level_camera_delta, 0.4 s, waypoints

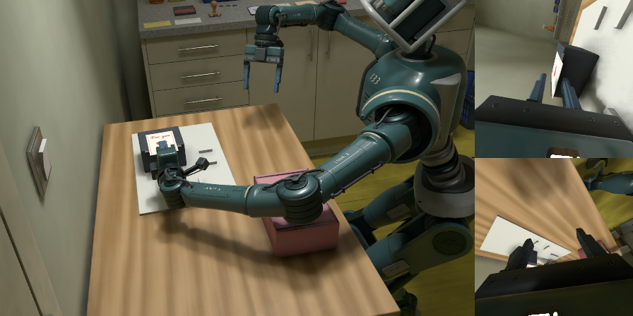R 43 610 1355, -14 92 -38, 94 0 -34, 85. L -228 672 1108, -26 4 97, 0 100 -4, 30. Base. Camera 760, -2 54 84, 100 5 0

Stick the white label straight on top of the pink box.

L500500500500500500472 B500500500
